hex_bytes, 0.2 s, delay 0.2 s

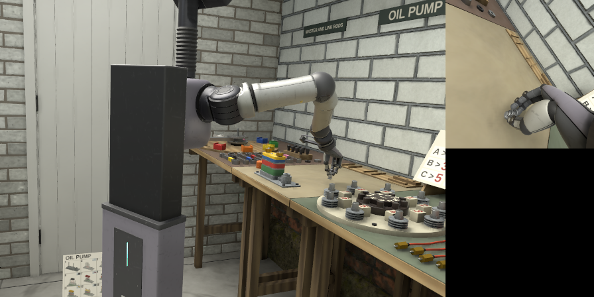R 441 310 1470, 0 100 0, 85 0 53, 9, tips 13 27 104, 20 49 105, 5 48 105, -8 34 52. Base. Camera 1203, 1 16 99, 100 -6 0

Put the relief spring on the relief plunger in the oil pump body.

88D5CE7A27FF8047E7FFF800800800800800800800800800800800800800800800
